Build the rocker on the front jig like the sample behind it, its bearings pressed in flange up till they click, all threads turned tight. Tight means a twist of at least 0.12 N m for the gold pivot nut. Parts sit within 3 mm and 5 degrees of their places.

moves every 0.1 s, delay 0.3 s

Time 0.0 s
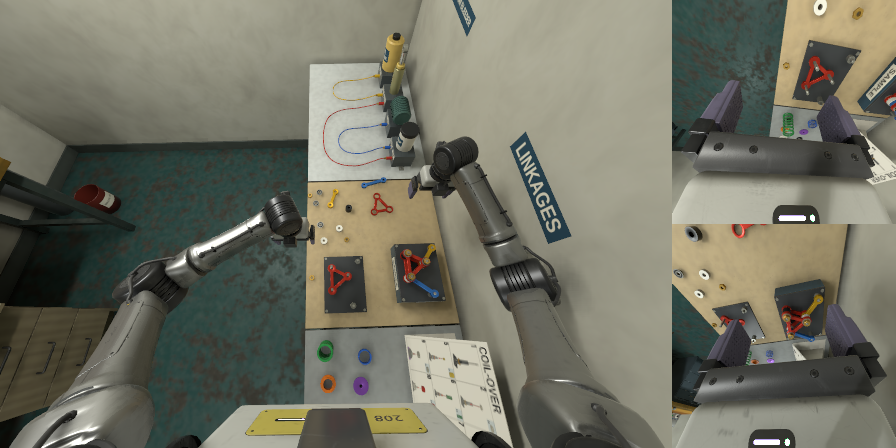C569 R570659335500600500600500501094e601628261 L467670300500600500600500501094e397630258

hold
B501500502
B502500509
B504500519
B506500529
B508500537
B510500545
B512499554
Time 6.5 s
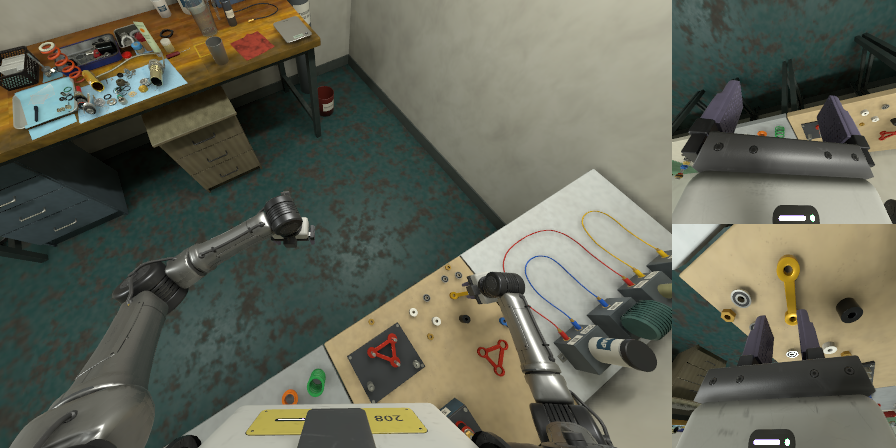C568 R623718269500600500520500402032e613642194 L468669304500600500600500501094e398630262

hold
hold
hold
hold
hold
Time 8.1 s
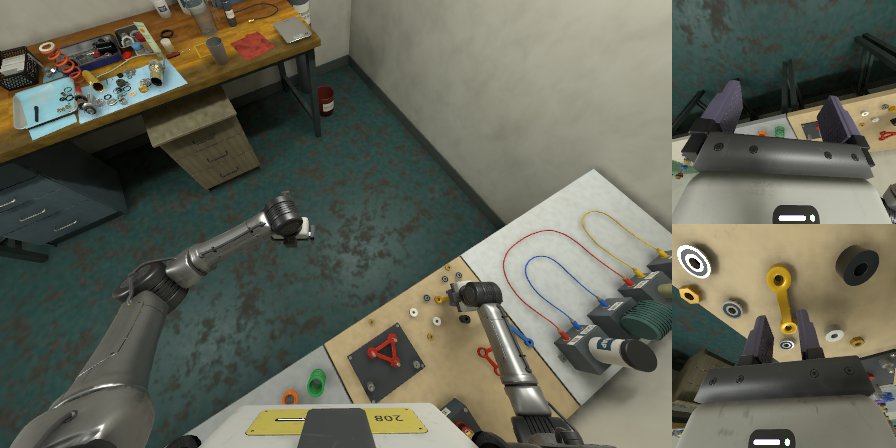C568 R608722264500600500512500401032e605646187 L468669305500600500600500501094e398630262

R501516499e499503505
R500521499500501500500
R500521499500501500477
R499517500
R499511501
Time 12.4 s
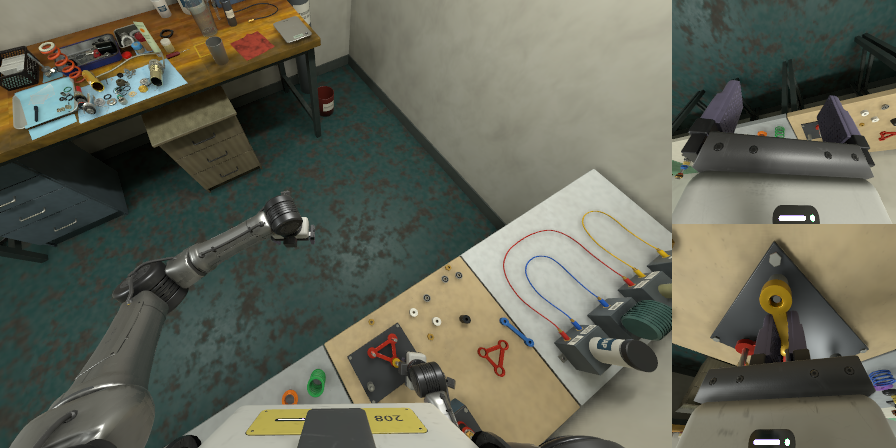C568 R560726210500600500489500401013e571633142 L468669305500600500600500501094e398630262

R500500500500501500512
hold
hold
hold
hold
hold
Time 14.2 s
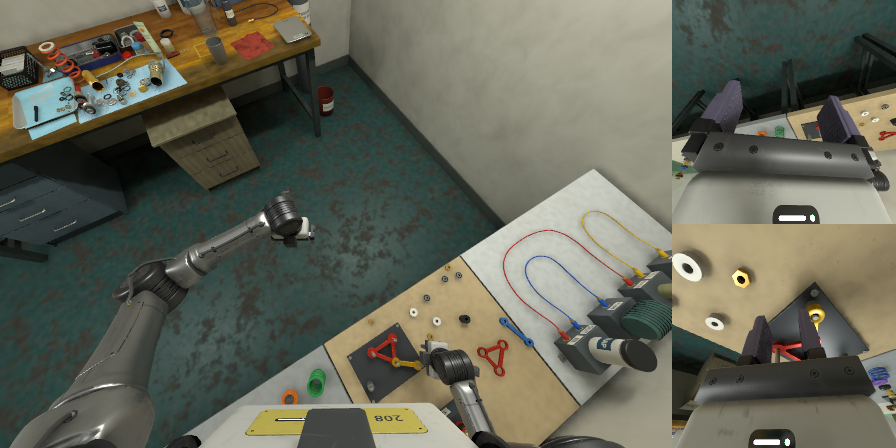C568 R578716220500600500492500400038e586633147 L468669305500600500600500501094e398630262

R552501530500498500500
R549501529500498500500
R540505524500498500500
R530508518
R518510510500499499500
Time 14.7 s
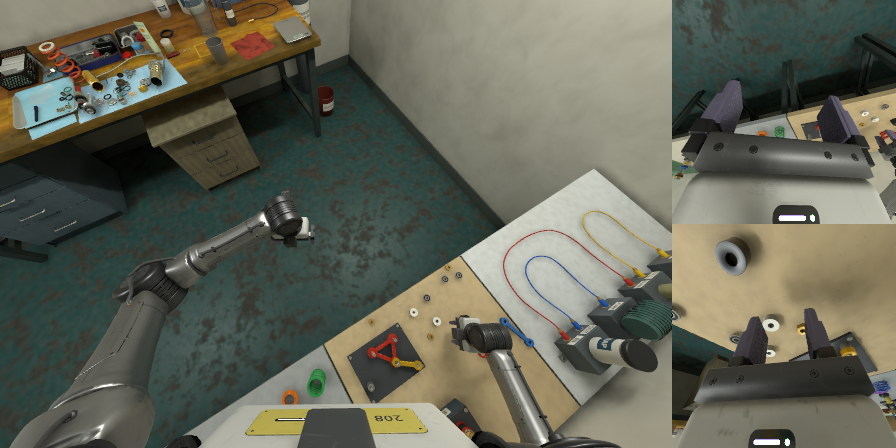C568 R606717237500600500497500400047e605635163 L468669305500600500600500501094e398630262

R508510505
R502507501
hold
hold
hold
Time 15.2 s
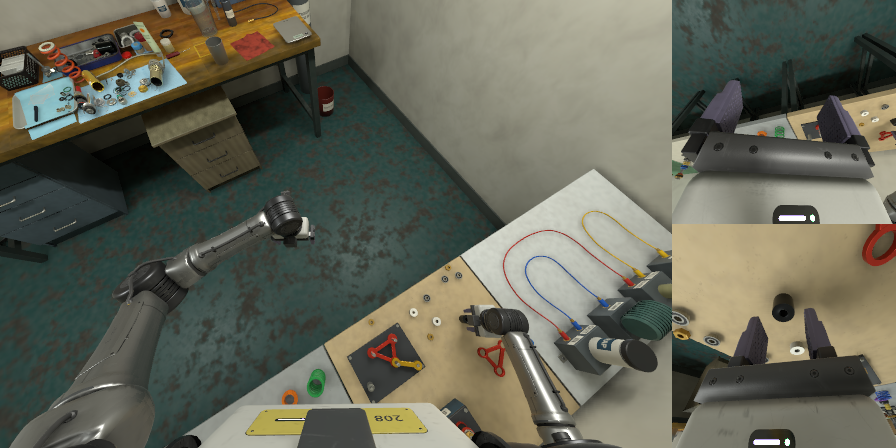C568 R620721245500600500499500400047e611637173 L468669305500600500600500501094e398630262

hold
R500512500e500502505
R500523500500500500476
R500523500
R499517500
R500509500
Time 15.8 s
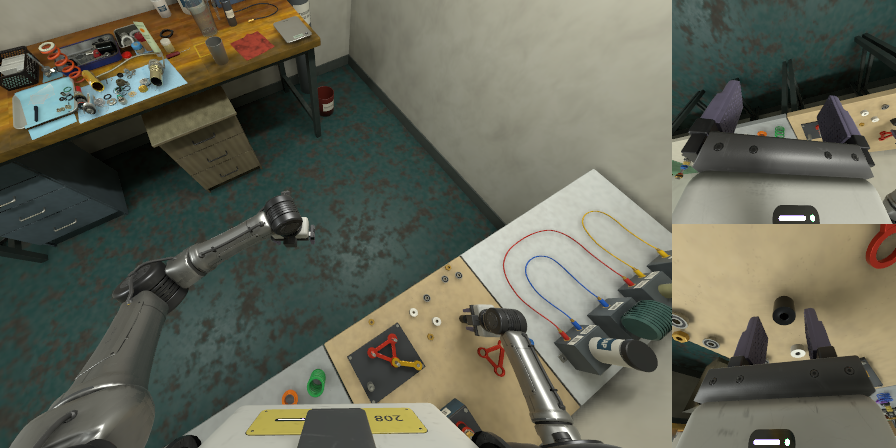C568 R620723245500600500499500400047e611637174 L468669305500600500600500501094e398630262

hold
hold
R490498497
R478494495500500500492
R463488491
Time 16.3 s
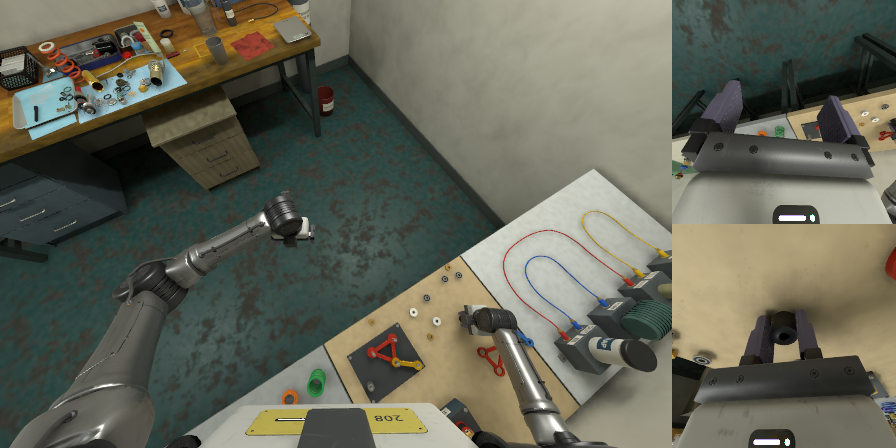C568 R620730245500600500499500400029e609640177 L468669305500600500600500501094e398630262

R454484489
R448482487
R445481487500500501500
R445481488e477501480
R445481488e476501482
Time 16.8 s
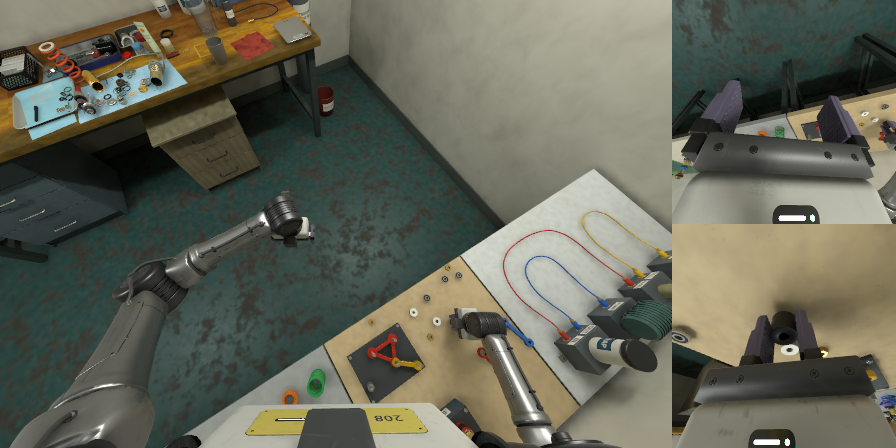C568 R606726242501600500499500400029e603640170 L468669305500600500600500501094e398630262

R445481488e474502483
R445481487e471502484
R447483488e470502486
R450484489e471502488
R458489491e475502491
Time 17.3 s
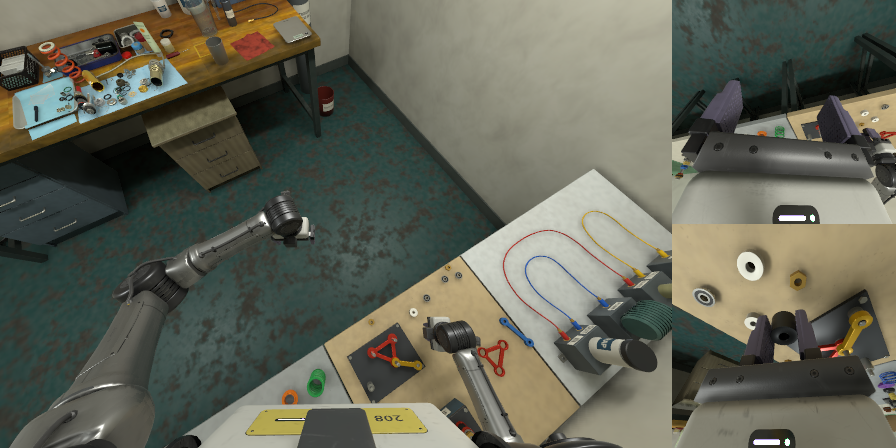C568 R577716235500600500499500400029e590641160 L468669305500600500600500501094e398630262

R467494492
R479500495
R488504497
R495504499
hold
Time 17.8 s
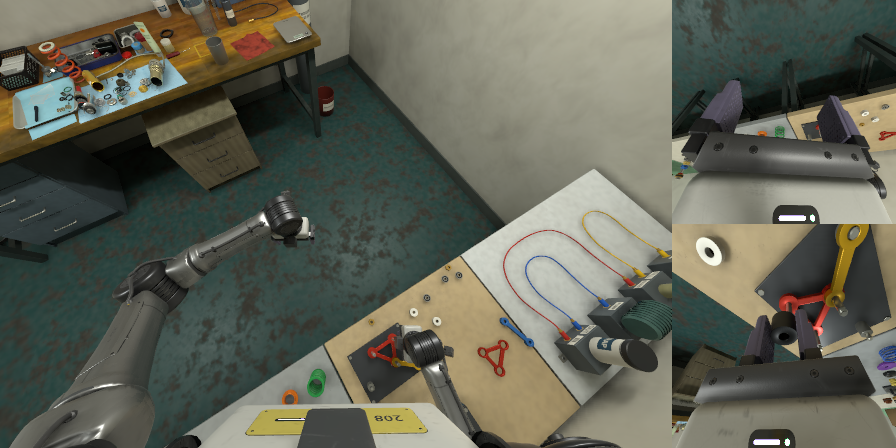C568 R554709230500600500499500400029e576642154 L468669305500600500600500501094e398630262

hold
hold
R501505500
R500510500
R500515500
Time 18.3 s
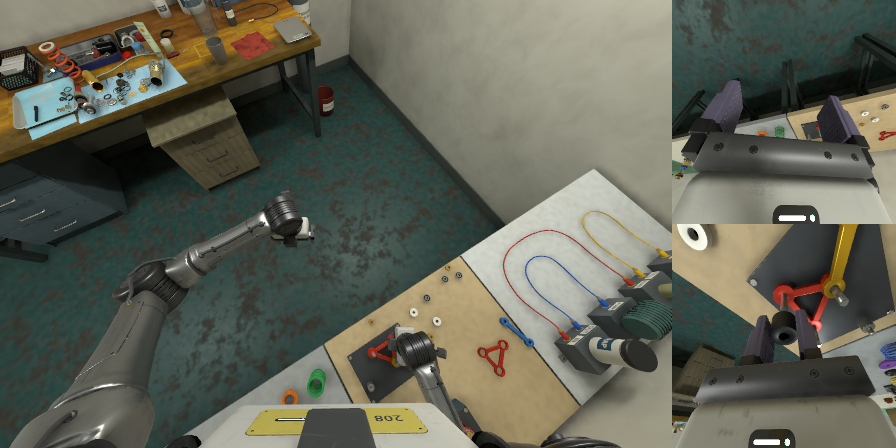C568 R550710229500600500499500400029e574642153 L468669305500600500600500501094e398630262

R500518501
R500522500
R500523500e500504507
R500520500e501504506
R500513500e500503505
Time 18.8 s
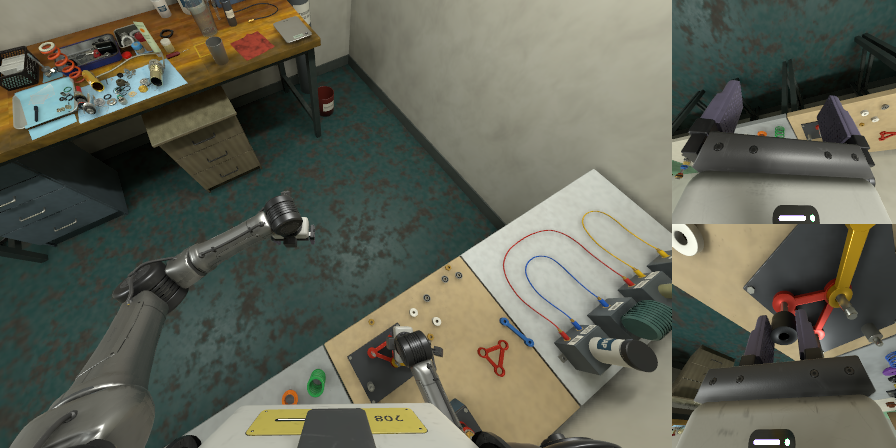C568 R550717229500600500499500400029e573643155 L468669305500600500600500501094e398630262

R500506500
R500502500
hold
hold
R500500500500500500512
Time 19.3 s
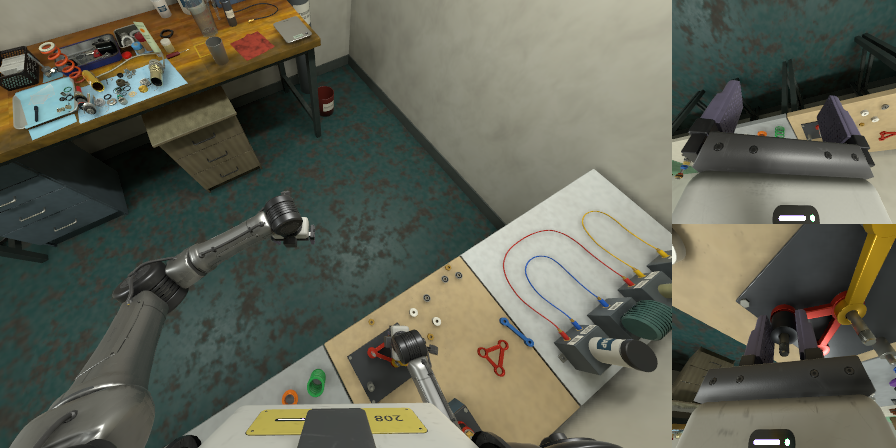C568 R550725229500600500499500400029e573645157 L468669305500600500600500501094e398630262

hold
hold
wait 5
R500489500
R501478501
R505469504
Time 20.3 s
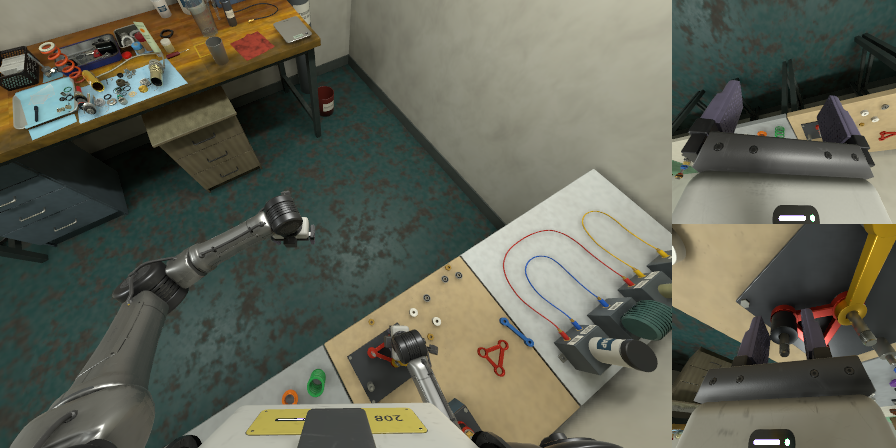C568 R550725229500600500499500400041e573645158 L468669305500600500600500501094e398630262

R510468510500500500507
R521480521e516504512
R532497531e521510525
R537509537e522513531
R536513536
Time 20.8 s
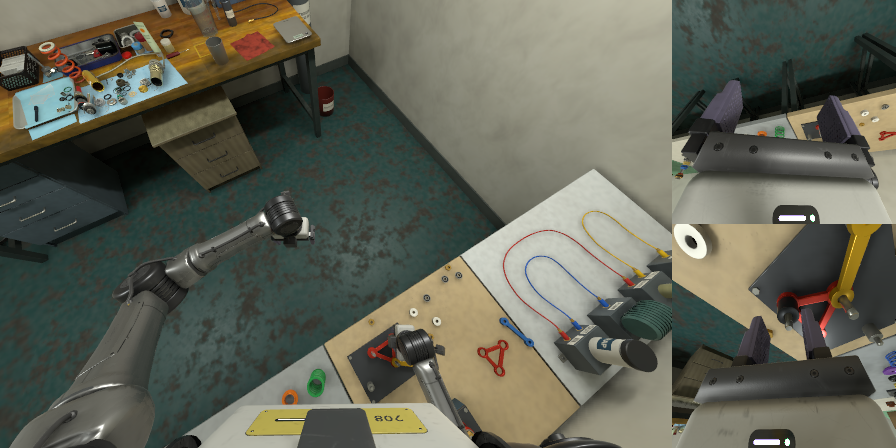C568 R552713231500600500499500400041e574644156 L468669305500600500600500501094e398630262

R530515530
R522516522
R512515512
R506512505
R502507501
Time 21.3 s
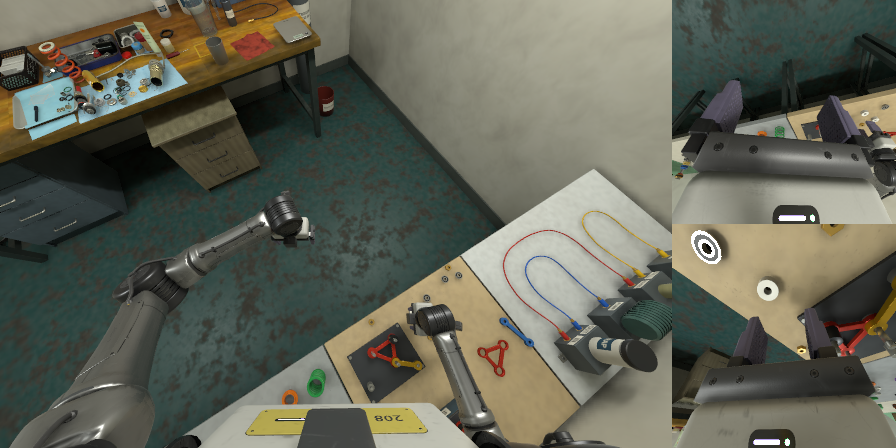C568 R569716248500600500499500400048e584649170 L468669305500600500600500501094e398630262

hold
hold
hold
R500507500
R500516500
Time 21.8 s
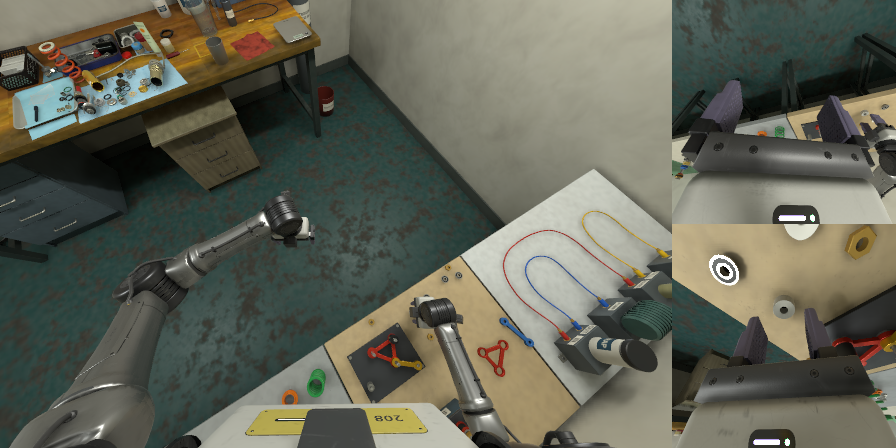C568 R573722251500600500499500400048e585651174 L468669305500600500600500501094e398630262

R499521500
R499521500500500500476
R500517500
R500511500
hold
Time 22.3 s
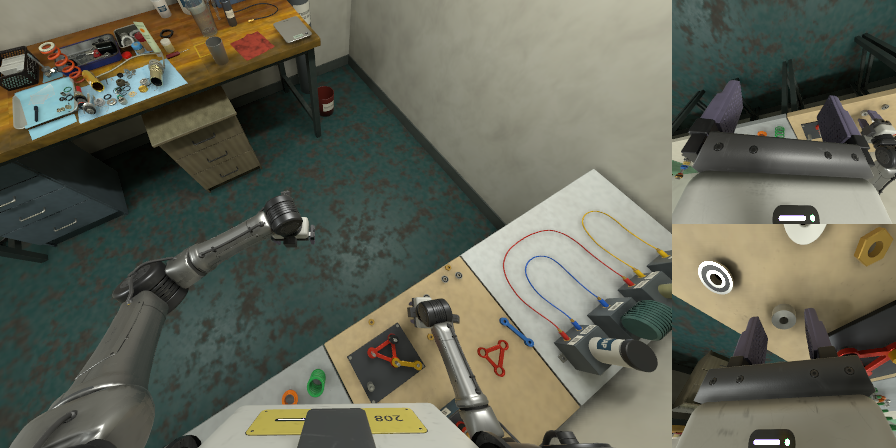C568 R573728251500600500499500400048e584652175 L468669305500600500600500501094e398630262

R500501500
hold
R500500500
R500500500500500500493
hold
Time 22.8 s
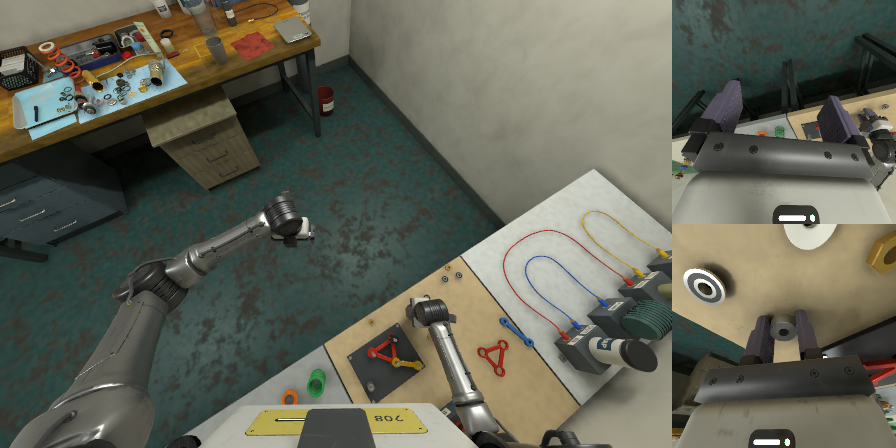C568 R573732251500600500499500400029e582653177 L468669305500600500600500501094e398630262

R500498500500500500504
R500488500e505497496
R498476498e507494491
R492463493e504492484
R482455486e499491477
R469462475e490490471
R459474466e480489468
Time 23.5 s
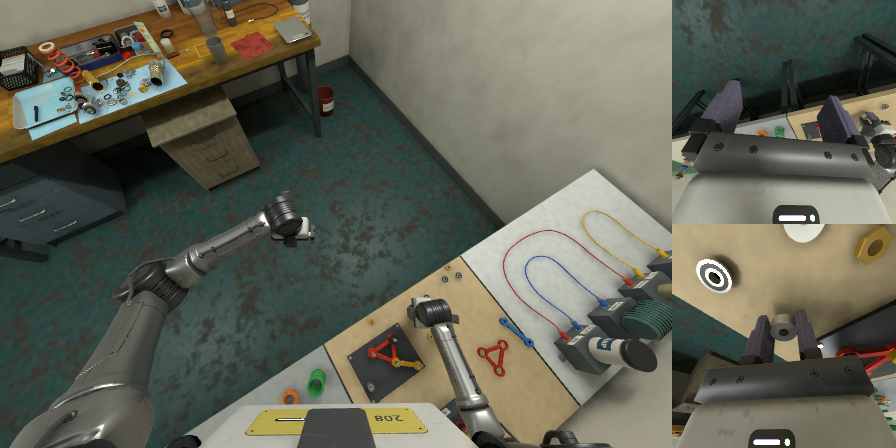C568 R572725250500600500499500400029e584652175 L468669305500600500600500501094e398630262

R452486462e474489467
R450492461e472488468
R452496462e471486470
R455497463e472485473
R461499469e477487478
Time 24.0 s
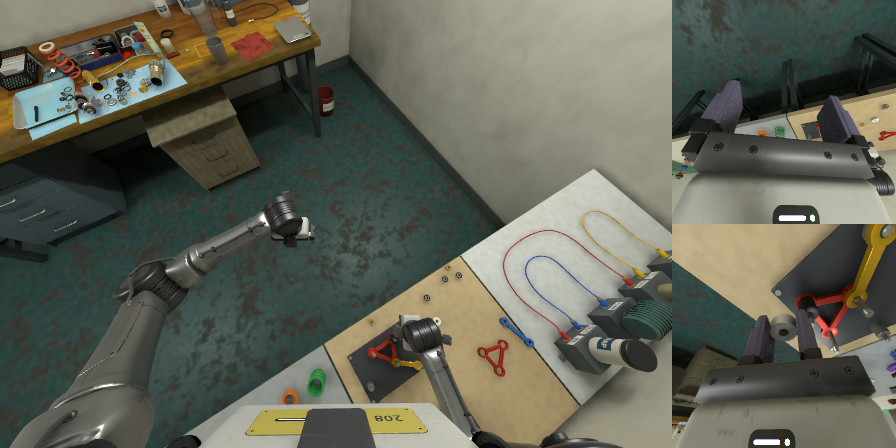C568 R553710235500600500499500400029e577646160 L468669305500600500600500501094e398630262

R470502476e482490484
R481506485e489494491
R489507492
R496505497
hold
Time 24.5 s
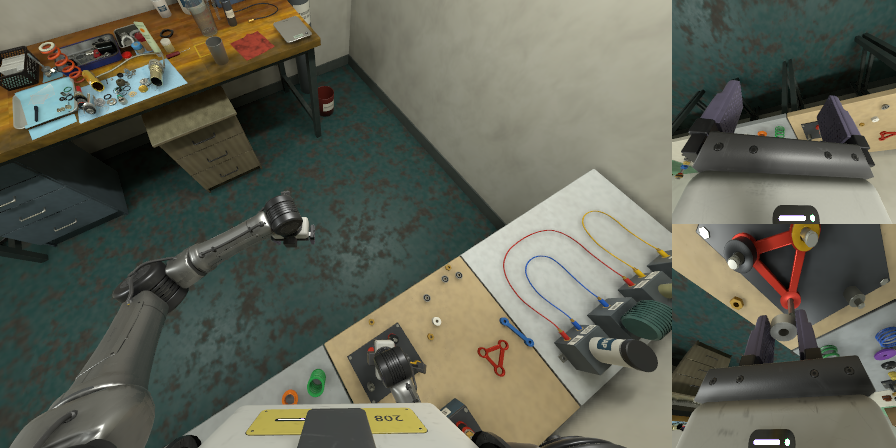C568 R533710219500600500499500400029e564639148 L468669305500600500600500501094e398630262

hold
hold
R500505500
R500510499
R500514500
R500518500
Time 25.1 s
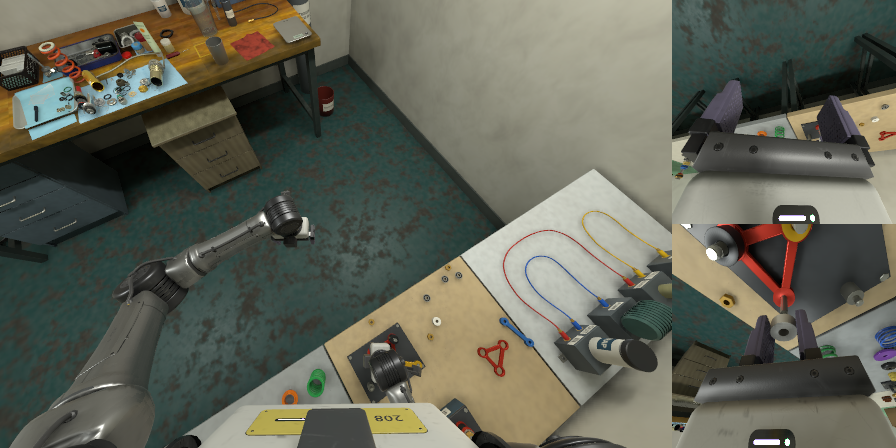C568 R531712218500600500499500400029e562639147 L468669305500600500600500501094e398630262

R500523500
R500525500
R500522500e501506508
R501515500e502504506
R501507500e502502503
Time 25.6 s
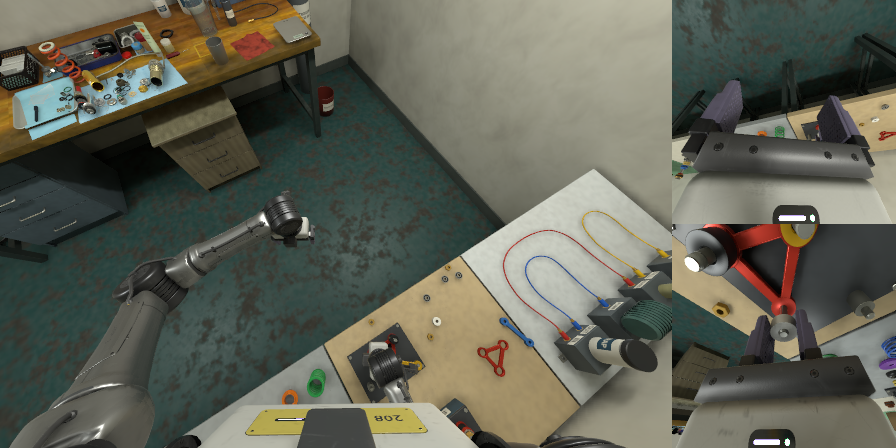C568 R531720217500600500499500400029e562641149 L468669305500600500600500501094e398630262

hold
hold
R500501500500500500512
hold
hold
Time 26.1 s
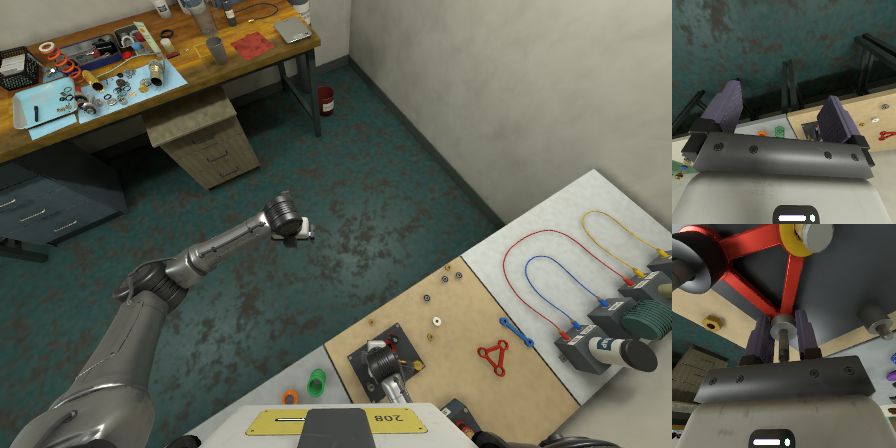C568 R531727218500600500499500400029e562643152 L468669305500600500600500501094e398630262

hold
hold
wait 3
R500487500
R501473500
R507462502500502500500
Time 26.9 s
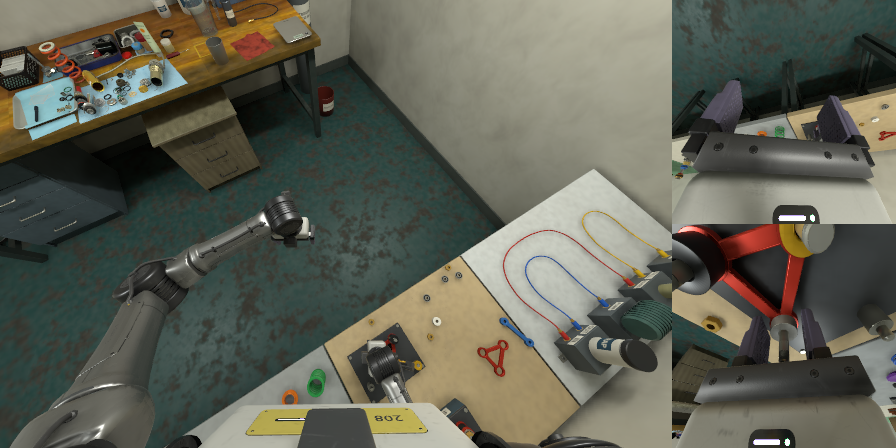C568 R531727218500600500499500400041e562643152 L468669305500600500600500501094e398630262

R517461507500504500507e509491490
R534474514500508500500e517497498
R550492521500512499500e522503507
R559503525500514499500e523507512
R560507526500514500500e523508515
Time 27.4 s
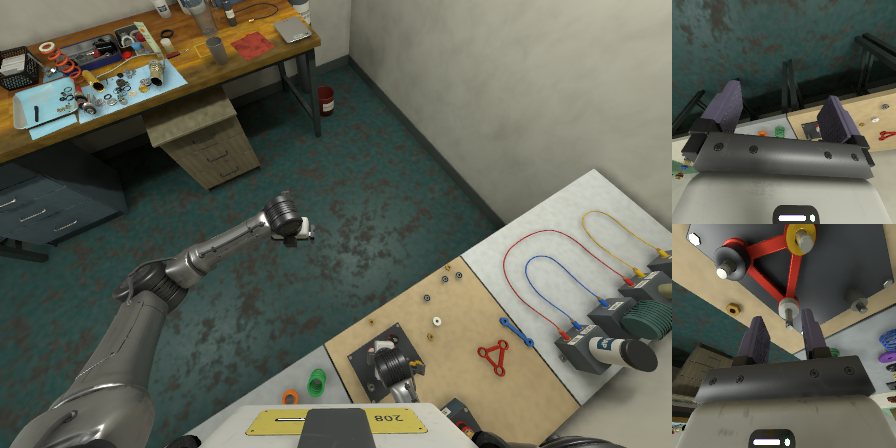C568 R536711219499600500495500400041e563639147 L468669305500600500600500501094e398630262

R561508525500515500500e522509517
R561508526500515500500e521509519
R560508525500514500500e521509521
R557508524500513500500e520508522
R549510520500512499500e516507521
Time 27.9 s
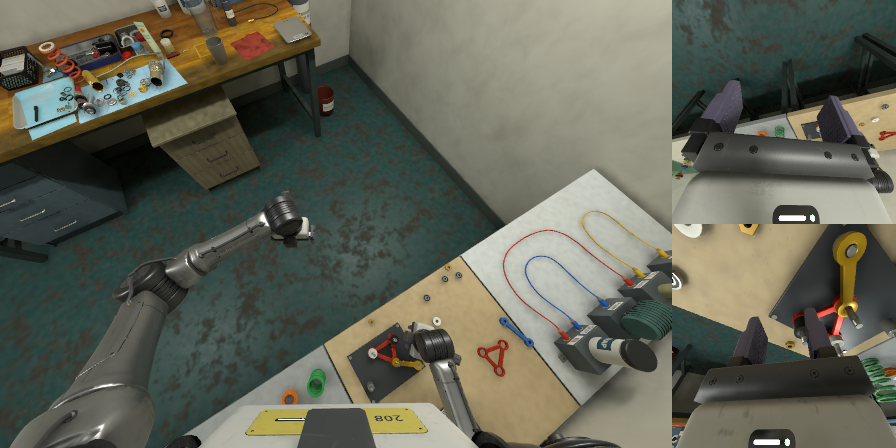C568 R567713232500600500469500405048e575642154 L468669305500600500600500501094e398630262

R538512516501509499500
R522513509501505500500
R510512503500502500500
R503508501
hold
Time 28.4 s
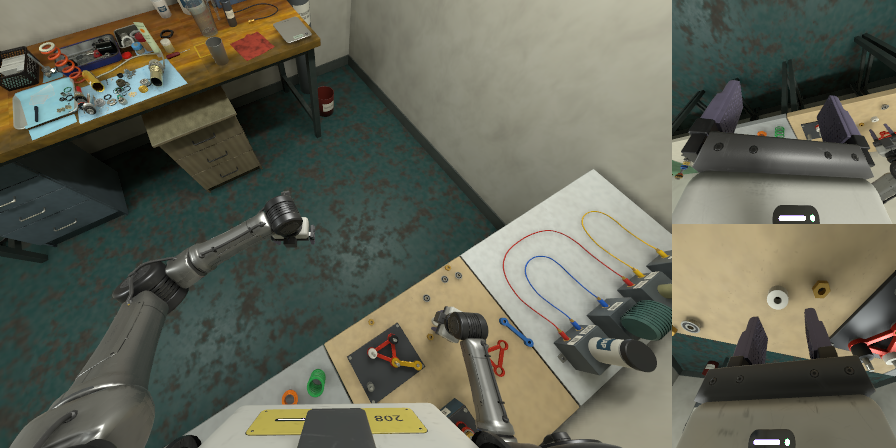C568 R592719243500600500450500413048e584647165 L468669305500600500600500501094e398630262

hold
hold
R500508500
R500516500
R499521500
R499521500500501500476
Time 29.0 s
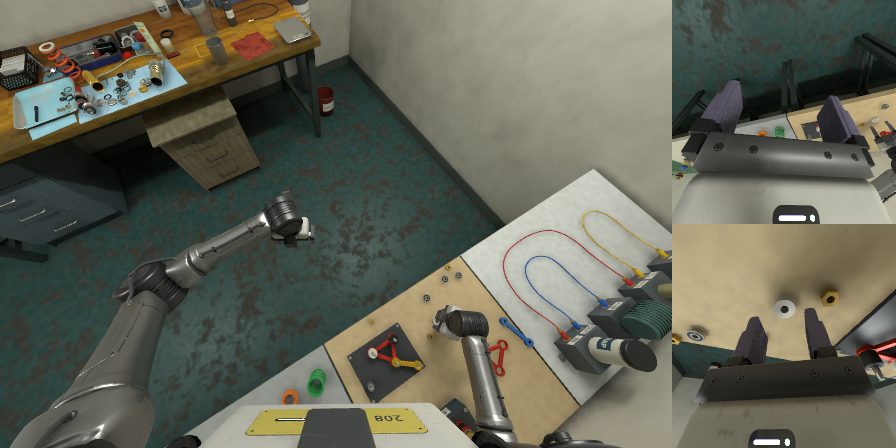C568 R594722243500600500450500414048e585648167 L468669305500600500600500501094e398630262

R500516500
R500510500500500500500
R500505500
hold
hold
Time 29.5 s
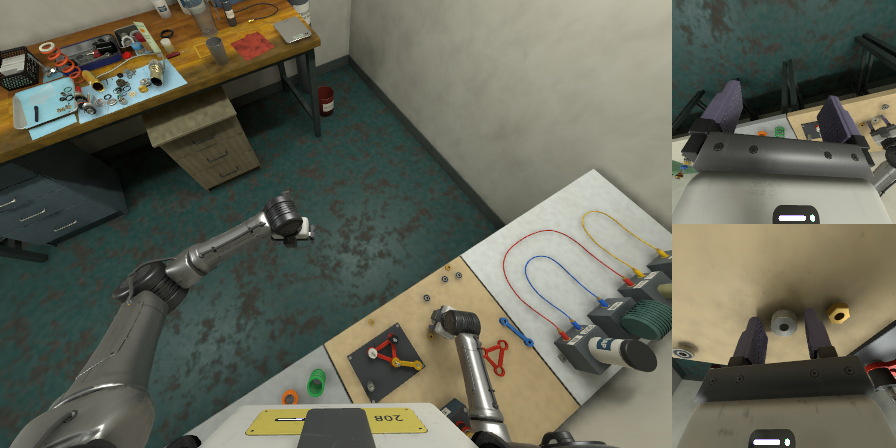C568 R593731243500600500449500414048e583650170 L468669305500600500600500501094e398630262

hold
R498490498500500500493
R494479496500500500504
R485470487e497490478
R473468479e491487469
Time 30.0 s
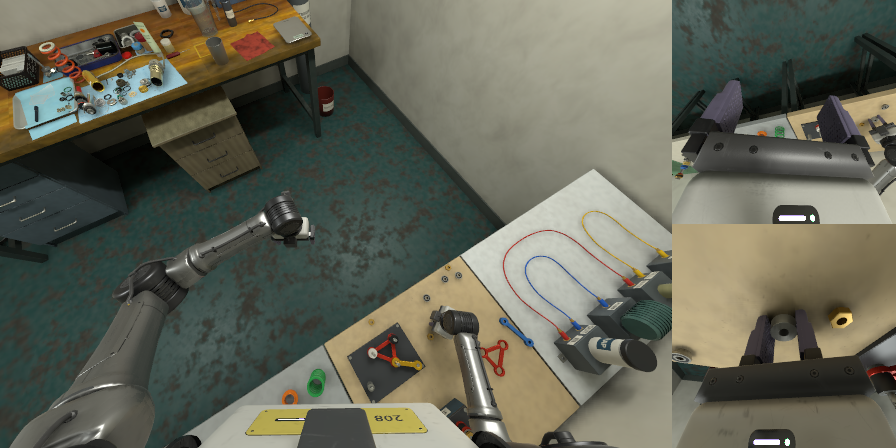C568 R593732243500600500449500414029e582650171 L468669305500600500600500501094e398630262

R463472470e482485465
R456480467e474483465
R454484465e470481466
R454486465e469480467
R456488465e470479469
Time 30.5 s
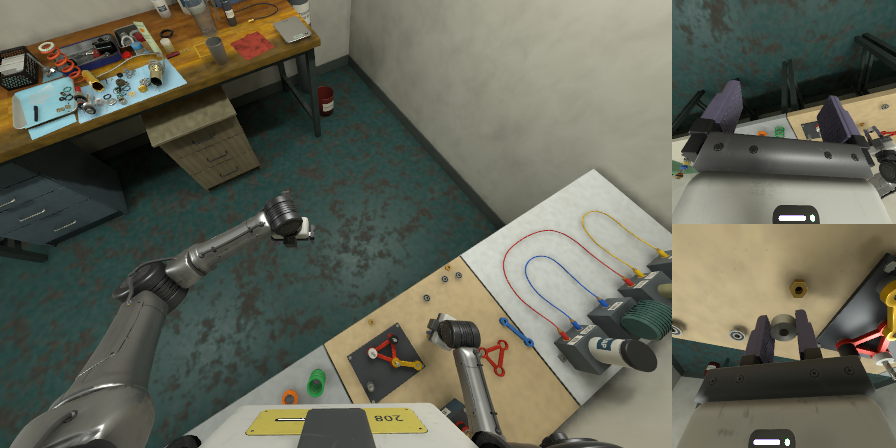C568 R583718235500600500449500414029e578644158 L468669305500600500600500501094e398630262

R459489468e471478473
R465493473e475480479
R473497479e481485485
R483502487
R490505493
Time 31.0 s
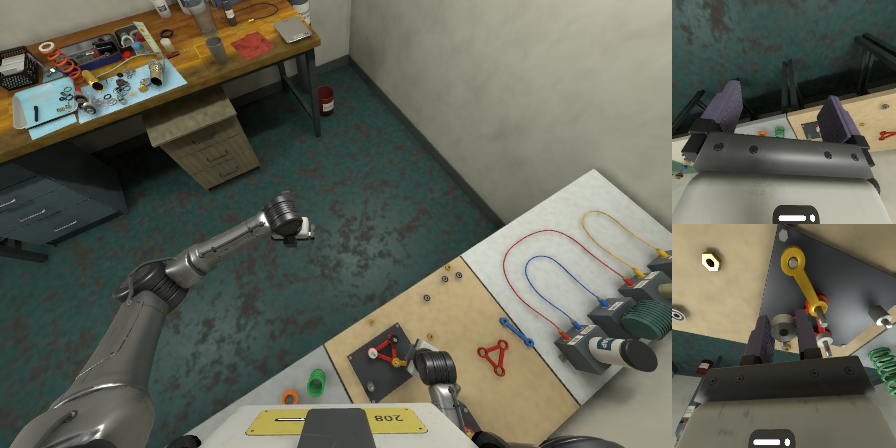C568 R560711217500600500449500414029e562634141 L468669305500600500600500501094e398630262

R496505497
R499502499
hold
hold
hold
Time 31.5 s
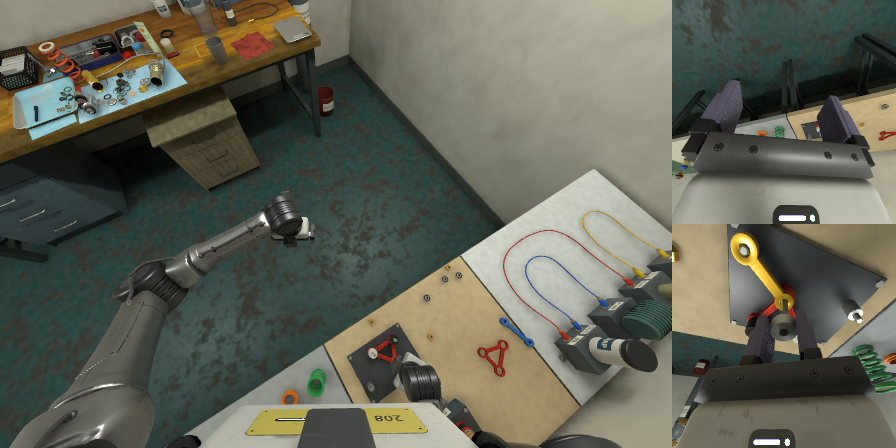C568 R551712211500600500449500414029e556629137 L468669305500600500600500501094e398630262

hold
R500504500
R500509500
R500512501
R500513501
R500517500
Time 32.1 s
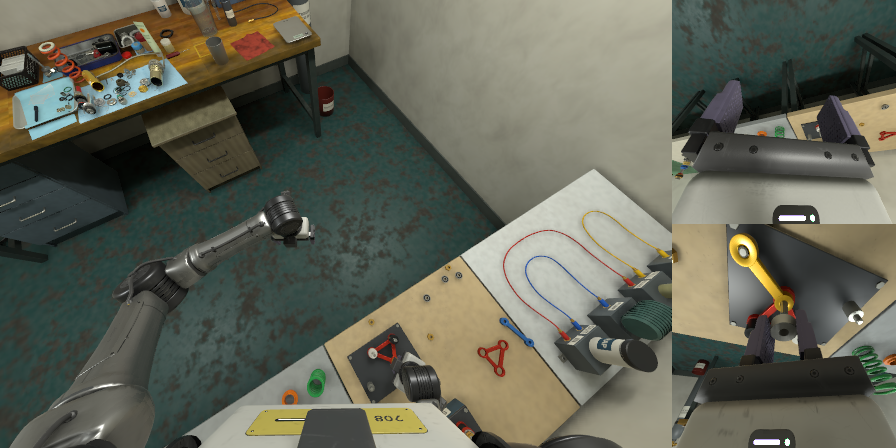C568 R551713211500600500449500414029e556630137 L468669305500600500600500501094e398630262

R500521500
R500518500e503507507
R500512500
hold
hold
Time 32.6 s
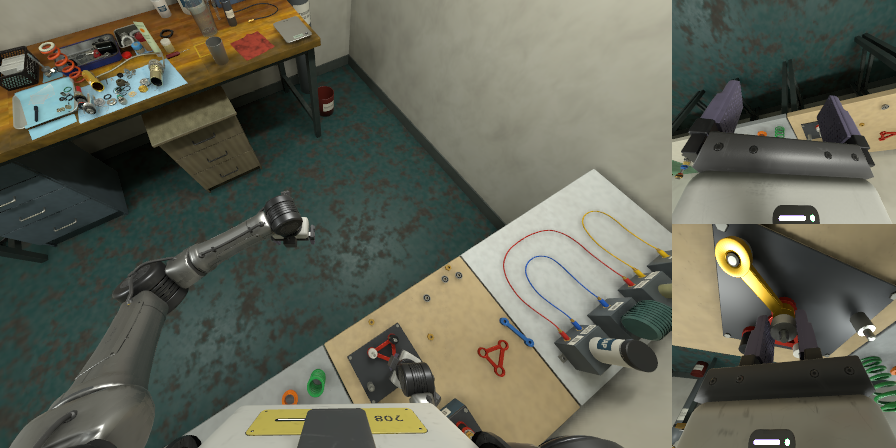C568 R551721211500600500449500414029e556633140 L468669305500600500600500501094e398630262

hold
R500500500500500500512
hold
hold
hold
hold
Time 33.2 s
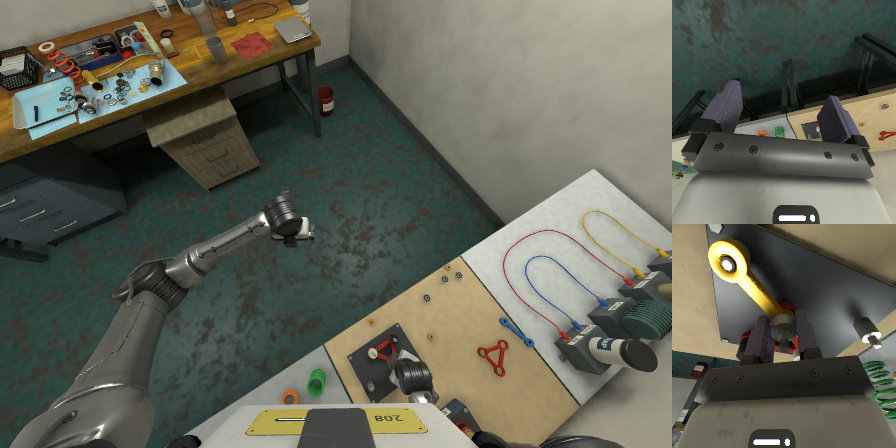C568 R551724211500600500449500414030e556634141 L468669305500600500600500501094e398630262

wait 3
R500489500
R502476500
R511468502
R522467505500501500491e516491492
R540479508500503500500e528497499
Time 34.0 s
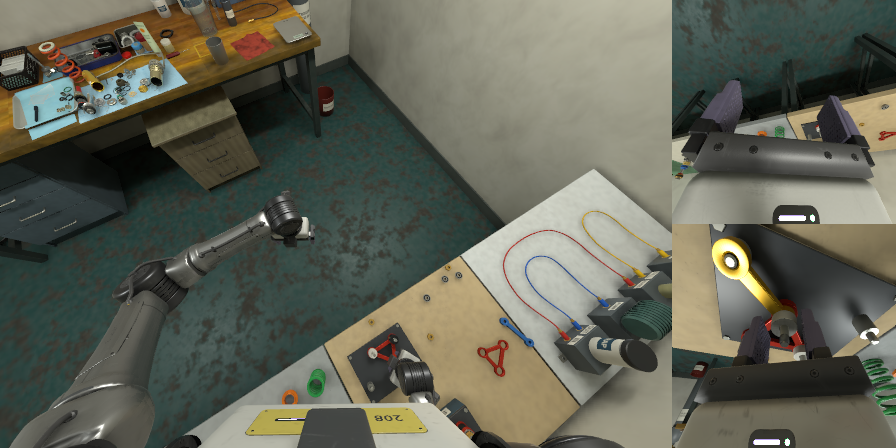C568 R551720211500600500449500414041e556633141 L468669305500600500600500501094e398630262

R553493510500504500500e536503506
R561502513500504500500e540506511
R562504513500503500500e540506513
R562504513500503500500e539504514
R561504513500504499500e537503516
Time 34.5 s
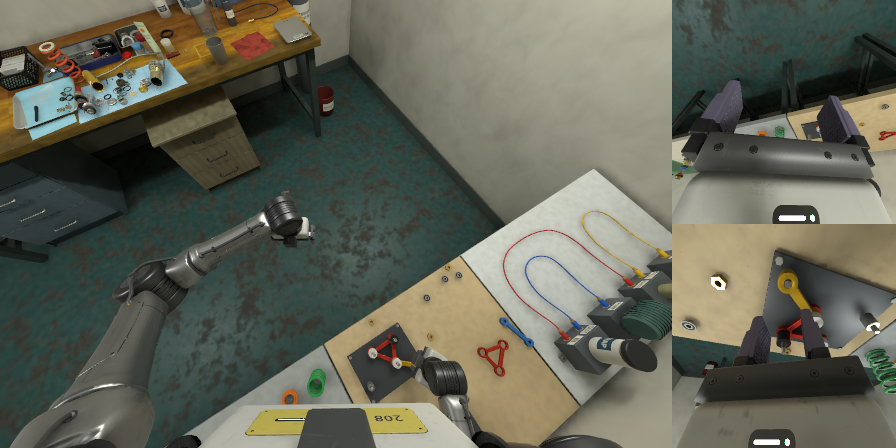C568 R569710214500600500446500416035e566631139 L468669305500600500600500501094e398630262

R562504513500504499500
R562505513500503500500
R561505512500503500500
R561504512500504500500e533500521
R561504512500504500500e533500523
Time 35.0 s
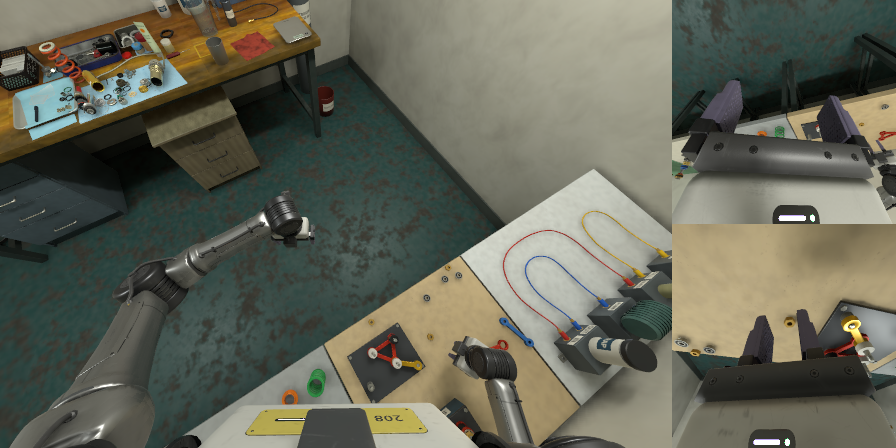C568 R602712221500600500440500420032e587633147 L468669305500600500600500501094e398630262

R562504513500503499500e531500526
R561504513500503499500e528500528
R560504512500504500500e527500530
R559504512500504500500e526500532
R556504511500503499500
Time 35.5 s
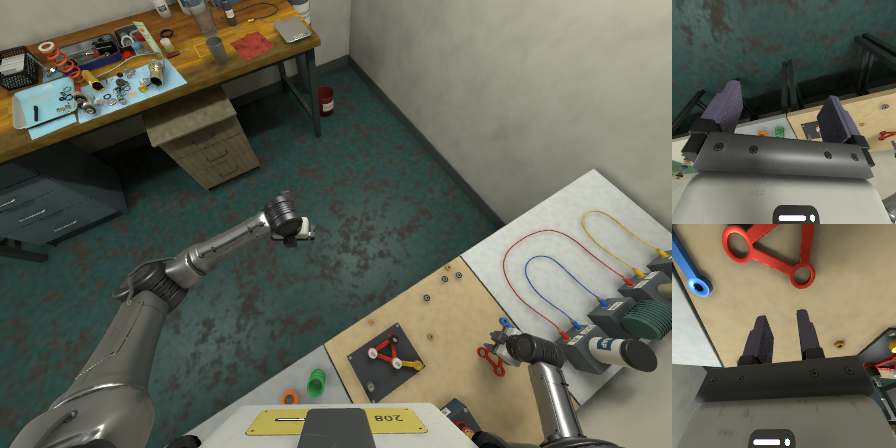C568 R635715228500600500436500423032e604633159 L468669305500600500600500501094e398630262

R547507510500502499500
R535511507500502499500
R520512504
R509511502
R502507500500500500500
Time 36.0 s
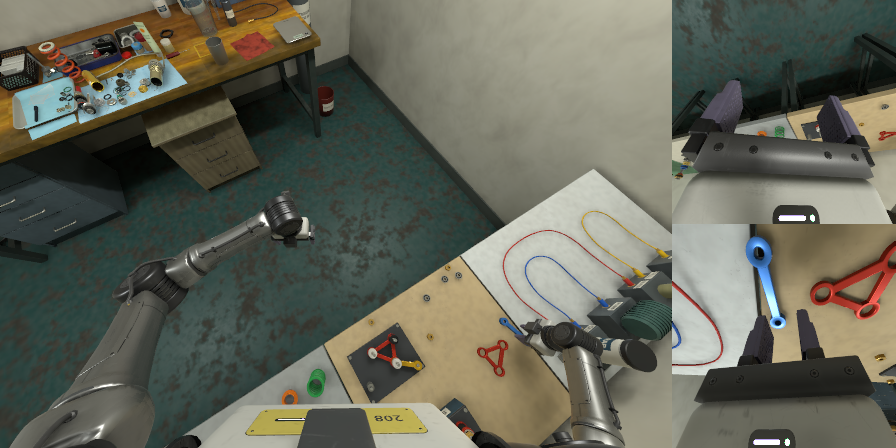C568 R663718234500600500431500427032e617633176 L468669305500600500600500501094e398630262

hold
hold
hold
R499508499
R498516499
R498522499
